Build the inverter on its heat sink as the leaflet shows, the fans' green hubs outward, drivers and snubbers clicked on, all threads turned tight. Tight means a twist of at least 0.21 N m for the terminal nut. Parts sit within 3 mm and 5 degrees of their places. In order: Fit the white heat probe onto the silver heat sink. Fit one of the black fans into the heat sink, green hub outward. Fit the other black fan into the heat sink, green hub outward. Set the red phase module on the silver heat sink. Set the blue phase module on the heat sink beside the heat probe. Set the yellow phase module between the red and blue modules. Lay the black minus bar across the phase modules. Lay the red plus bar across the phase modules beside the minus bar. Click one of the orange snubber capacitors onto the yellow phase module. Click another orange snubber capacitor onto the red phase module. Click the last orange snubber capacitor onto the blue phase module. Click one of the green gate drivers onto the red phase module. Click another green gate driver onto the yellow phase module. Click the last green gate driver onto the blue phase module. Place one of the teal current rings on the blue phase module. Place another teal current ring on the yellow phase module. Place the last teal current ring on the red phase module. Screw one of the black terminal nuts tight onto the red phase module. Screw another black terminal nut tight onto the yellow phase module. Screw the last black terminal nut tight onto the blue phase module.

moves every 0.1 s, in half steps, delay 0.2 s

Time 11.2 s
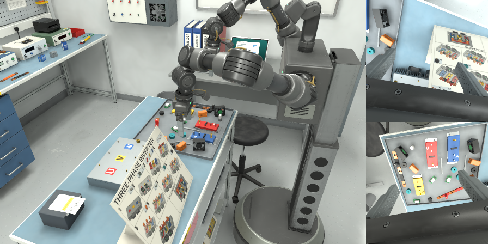C534 R534651583500600500473500404110e592559616 L498670489500600500473500404110e542589448

hold
R500498500 L500498500
Re506508499 Le504504501
Re512516498 Le507510503
Re514522498 Le509516505
Re516522498 Le509516507
Re514522498 Le509514507
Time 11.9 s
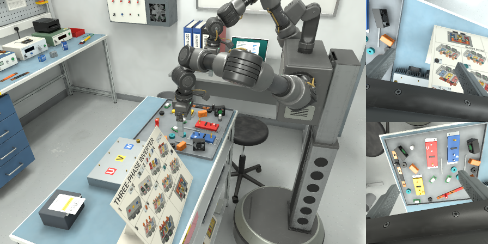C534 R534651583500600500473500404110e594561616 L498670489500600500473500404110e543591448

R500500502e512520496 L500500502e507512505
Re506512497 Le505508503
hold
hold
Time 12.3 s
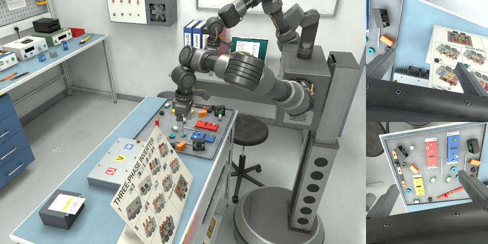C534 R534650583500600500473500404110e596565615 L498670490500600500473500404110e545593449

hold
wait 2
L498502502502502500500
L497506509504506501500
L494512517507512503500
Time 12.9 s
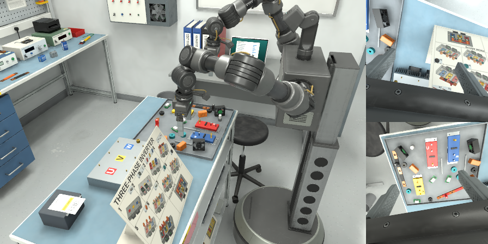C534 R534650583500600500473500404110e596565615 L498670490500600500473500404110e545594449

L492516526510518502500e489524492
L489520534513522504500e484534486
R500500500 L486522541517526506500e483540482
L484524545522530509500e485542480
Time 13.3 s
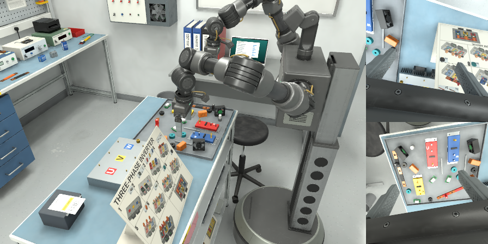C534 R535651583500600500473500404110e596565615 L497672493499600505466504406110e544596448

L483522551524534511500e486550476
L482520553526536514500e486558472
L480516554529536518500e489564467
L477512552532536522500e494568462
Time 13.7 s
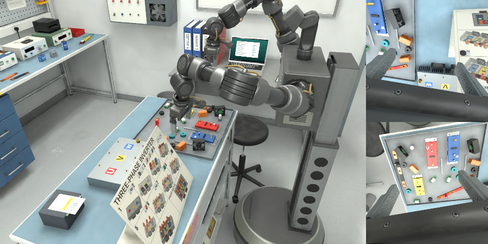C534 R534651583500600500473500404110e596565615 L494678503495598521444515419110e539608443

L478506544534534525500e502570457
L481502533534532527500e507576452
L484498516532528528500e515580449
L488494498530524528500e525578448
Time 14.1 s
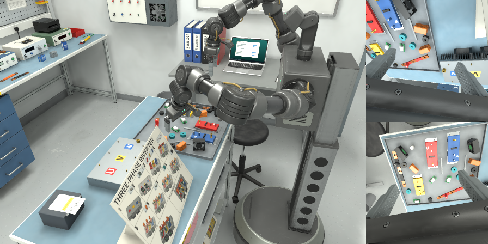C534 R534651583500600500473500404110e596565615 L490680512490591541425520437110e538618438

L493494479526522526500e536574442
L500494458524520525500e547570438
L509496438520520525500e558564441
L517496421516518526500e570556439
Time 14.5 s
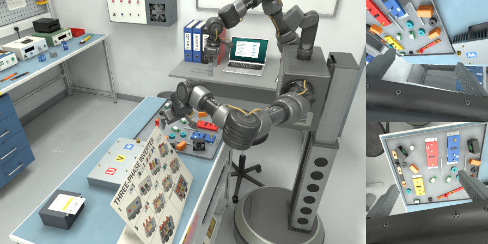C534 R534651583500600500473500404110e596565615 L487679513483578561412515456110e543633427

L525496409510514525500e576546440
L529498397504512524500e583528443
L532500390500510524500e589512448
L536502386493508523500e590498452
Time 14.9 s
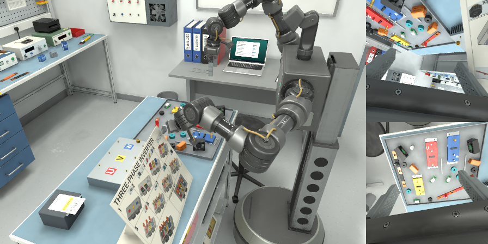C534 R534651583500600500473500404110e596565615 L490678497478567571405503468110e557645415

L541508383487506518500
L545512384482504513500
Re500500498 L548512386479502509500e581458476
L550508389475504506500e574440483
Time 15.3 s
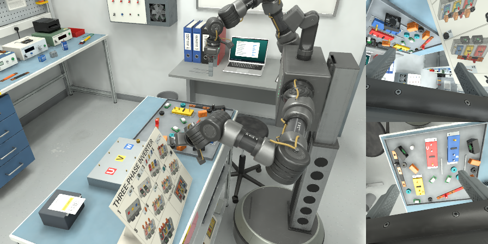C534 R534651583500600500473500404110e596565615 L497679474472566570404486475110e575645405

L553500393470506504500e569426490
L554490401468508505500e563418499
L548482418468512503500e546418507
L542474429466514501500e531412516
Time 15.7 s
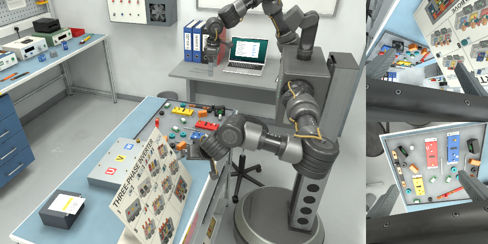C534 R534651583500600500473500404110e596565615 L508680448470576557405476482110e594631401

L536468442465516499500e520410523
L530462455467520499500e511410531
L524458468469522497500e499412536
L517458479469524497500e490414542
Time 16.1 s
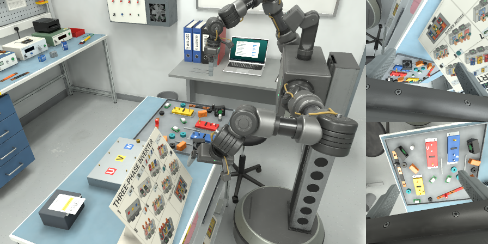C534 R534650583500600500473500404110e596565615 L516675436473586543404473496110e598617404

L510460488471526494500
L504462497473526494500
L499464506475526494500
L496468513477526493500
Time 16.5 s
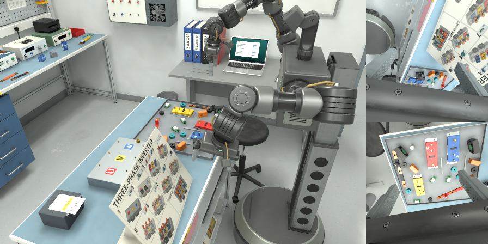C534 R535650583500600500473500404110e596565615 L520667431482595527404476518110e597599412

L495474519481526493500
L493478521483526492500
L491482522485524492500e466466541
L491486522487520494500e467476535
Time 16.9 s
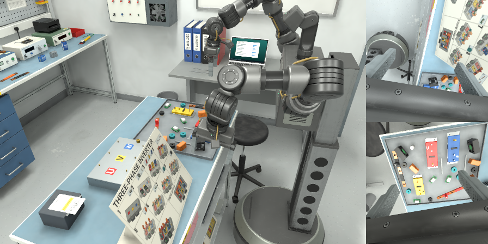C534 R534651583500600500473500404110e596565615 L519661433490599513409486538110e590586423

L491492522489518494500e472480532
L493494519491516493500e474482530
L494494517493512495500
L496496513495510497500
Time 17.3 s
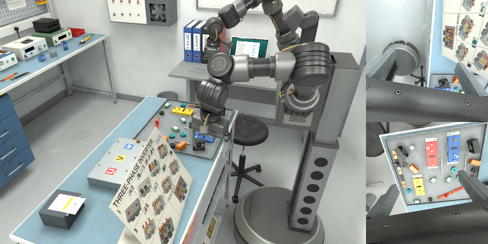C534 R534651583500600500473500404110e596565615 L517658438497600503416496555110e582579432

L497498509498508498500
L499500504
hold
L500500500
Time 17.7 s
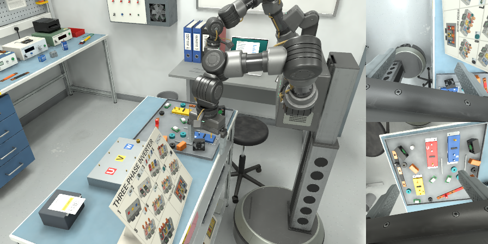C534 R534651583500600500473500404110e596565615 L516657440500600500420500560110e580578435

hold
hold
hold
B500500497
B500500490
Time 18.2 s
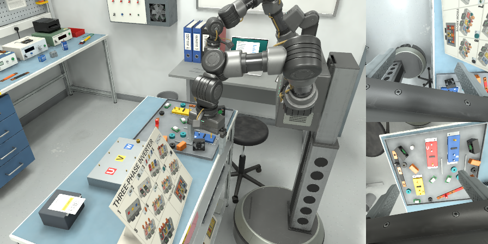C534 R534651583500600500473500404110e596565615 L516657440500600501420499560110e580578435

B501500481
B501500473
L499498504 B502500465
R501500504 L499498504 B502500457
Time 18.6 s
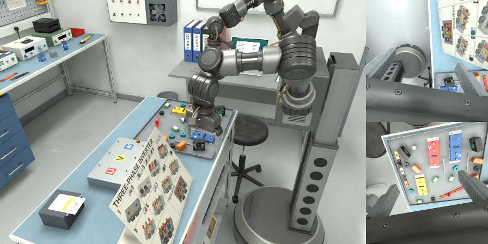C534 R536650586500600500470500405110e598565616 L512657445500600501422499563110e577578437

B502500449
L499500504 B502500442
L501500504498500500500 B502500437
B503500432
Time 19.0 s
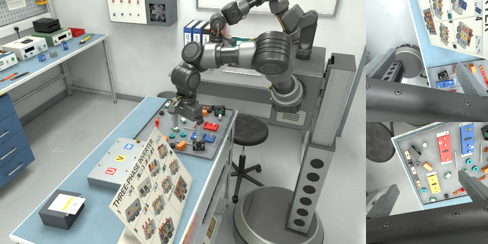C534 R540651601500600500458500409110e605565622 L498657464500600501431499573110e563578446

B503500427
L500498502 B503500423
R502500502 L500498502 B503500419
B504500416
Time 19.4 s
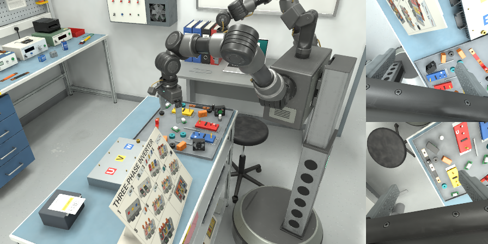C534 R551651621500600500440500420110e619565628 L483657496500600500447500585110e543578465

B504500415
R500500502 B503500413
B503500414
B504500414
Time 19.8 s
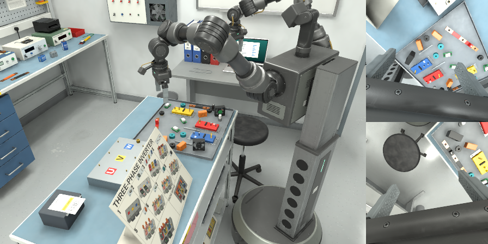C534 R570651642500600500423500437110e637565633 L472657537500600500470500595110e524578492

B504500417
B503500418
B503500423
B503500428
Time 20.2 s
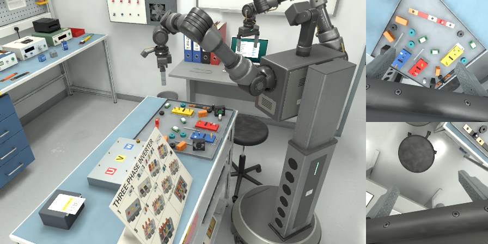C534 R596651660500600500408500460110e660565632 L474657585500600500497500600110e510578532

B503500432
B503500437
B503500444
L500500498 B502500450
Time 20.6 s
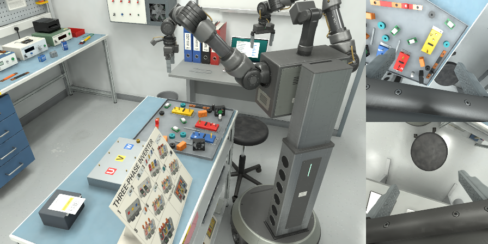C534 R616651667500600500403500477110e672565629 L482657616500600500515500599110e508578554

B502500458
B501500466
R498500498 B501500474
R498500498 L497500496 B501500483
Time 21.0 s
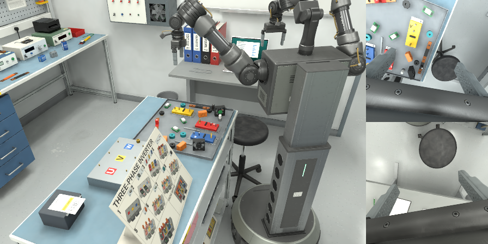C534 R631651670500600500400500491110e682565624 L491657638500600500528500596110e509578574

R496500499 B501500491
B497500496
B489500495
R501498496 B478500490
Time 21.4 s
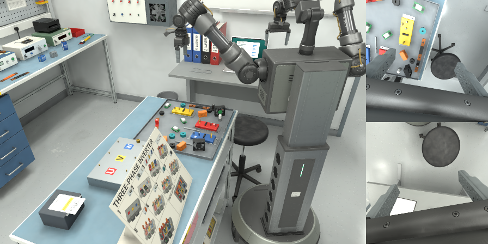C534 R636651671500600500400500496110e686565622 L495657644500600500533500595110e510578582

B468500485
B458501480
B448501475
B440501471
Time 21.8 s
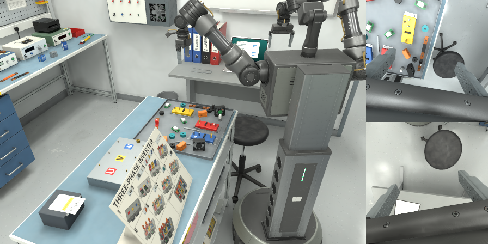C534 R640651661500600499400500499110e688565613 L498657640500600500536500593110e511578578

B435502469
L499498496 B433502466
R502498500 B430502466
R502500500 B430502466
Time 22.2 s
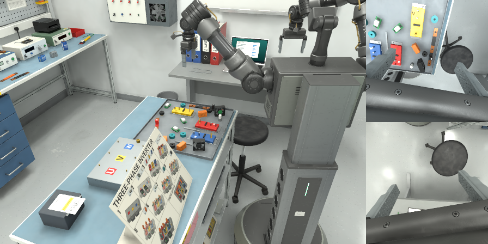C534 R649651635500600500400500508110e692565585 L506657626500600500544500590110e513578564

B432502466
B436502468
B441502471
B449501475
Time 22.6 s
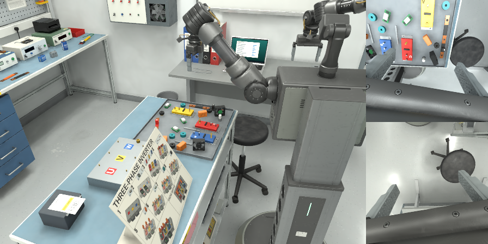C534 R658650601500600500402500519110e695565542 L514657608500600500554500584110e514578544

B457501480
B467501484
R499502506 L499502504 B477500488
L501502504 B489500496
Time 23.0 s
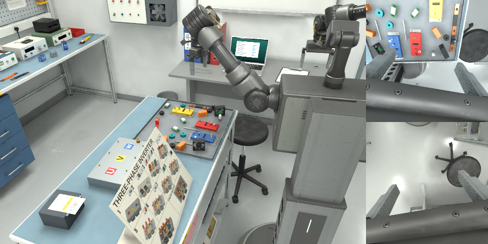C534 R661650582500600500403500525110e694565524 L518657598500600501558500581110e514578536

hold
hold
hold
hold
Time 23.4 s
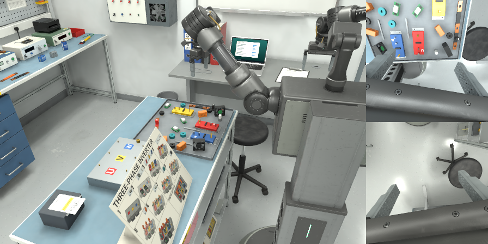C534 R660650578500600500403500526110e693565517 L518657595500600500559500580110e514578532

hold
hold
hold
hold
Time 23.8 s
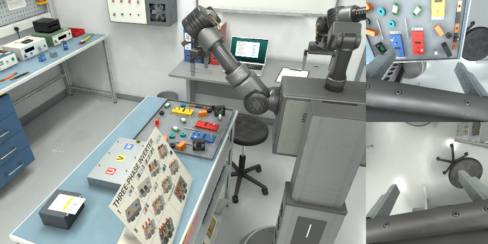C534 R661651578500600500403500526110e693565517 L518657595500600500560500580110e514578532

L512524502
L526550500500498500460
L542582500500496500460
L553602502500494500460
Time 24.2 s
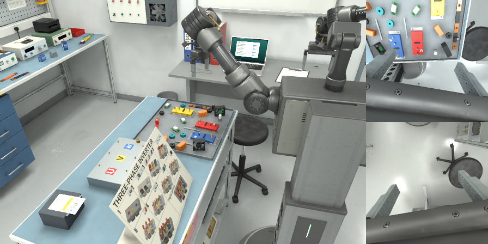C534 R661651579500600500403500526110e694565517 L520660596500600500559500580110e513578532

L559616503500494500500
L561620505500492498460
L563620503502492498460
L563618503502492500462
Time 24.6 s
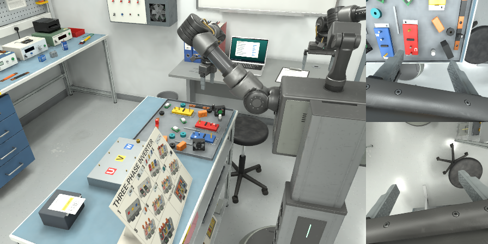C534 R661651579500600500403500526110e694565517 L531681597499600500556501583075e509587540

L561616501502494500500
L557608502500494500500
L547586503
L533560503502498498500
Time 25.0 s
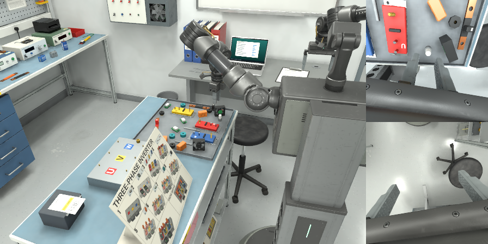C534 R661651578500600500403500526110e693565517 L543705597499600500552500586029e511598556

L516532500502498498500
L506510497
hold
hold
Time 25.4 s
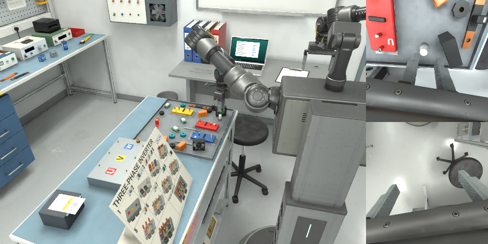C534 R661651579500600500403500526110e694565517 L549716597500600500550500587029e515605566

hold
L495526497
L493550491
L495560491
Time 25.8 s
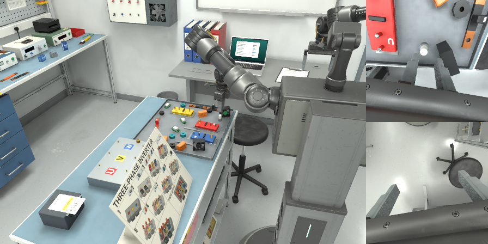C534 R661651579500600500403500526110e694565517 L549716597500600500550500587029e515605566

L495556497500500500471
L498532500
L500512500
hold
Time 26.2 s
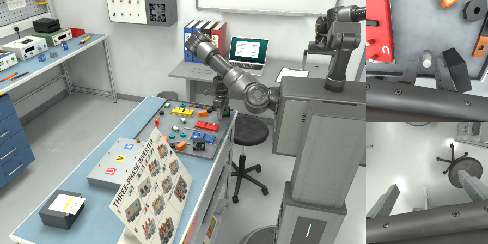C534 R661651579500600500403500526110e694565517 L548728596500600500550500587024e515611570

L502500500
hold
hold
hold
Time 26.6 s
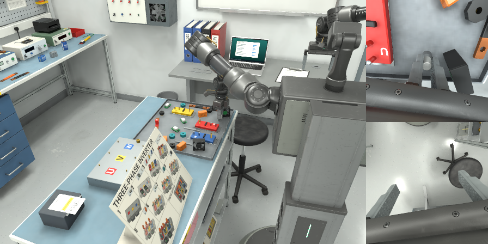C534 R661651578500600500403500526110e694565517 L548728596500600500550500587015e515612570

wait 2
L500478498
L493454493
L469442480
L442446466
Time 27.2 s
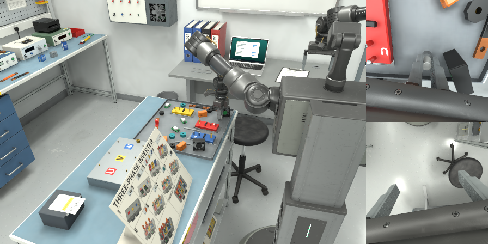C534 R661651579500600500403500526110e694565517 L548727596500600500550500587015e515612570

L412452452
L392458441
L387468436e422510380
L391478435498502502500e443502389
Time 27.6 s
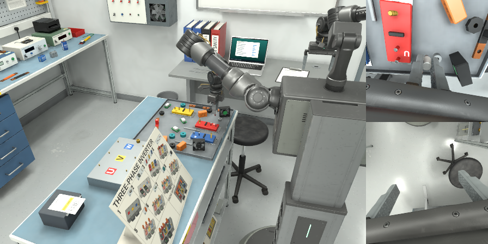C534 R661651579500600500403500526110e694565517 L537716590500600501550499587015e504607555

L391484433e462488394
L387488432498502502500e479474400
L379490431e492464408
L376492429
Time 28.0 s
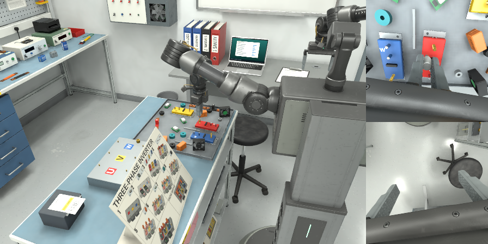C534 R661651578500600500403500526110e694565517 L515711577501600501551499586015e490608531

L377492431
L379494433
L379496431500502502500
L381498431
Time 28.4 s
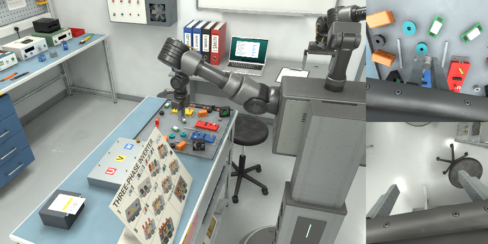C534 R661651578500600500403500526110e694565517 L490709563500600500551500586015e489601514

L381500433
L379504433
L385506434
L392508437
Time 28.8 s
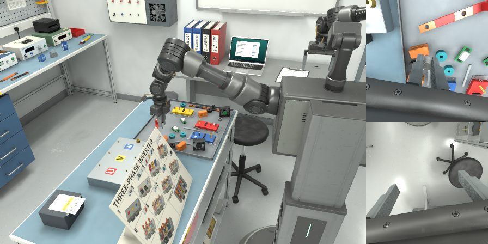C534 R661651578500600500403500526110e694565517 L465709549500600500552500585015e490600505

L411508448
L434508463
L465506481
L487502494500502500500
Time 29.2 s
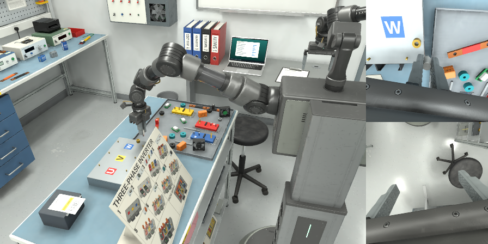C534 R661651578500600500403500526110e694565517 L442711535500600500552500585015e487605504

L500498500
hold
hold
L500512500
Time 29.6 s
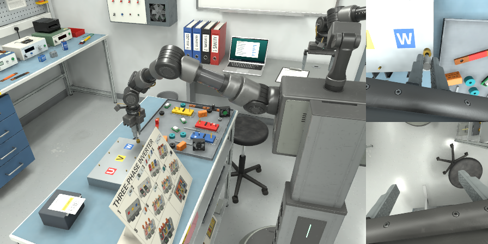C534 R661651579500600500403500526110e694565517 L439711534500600500553500585015e486606504

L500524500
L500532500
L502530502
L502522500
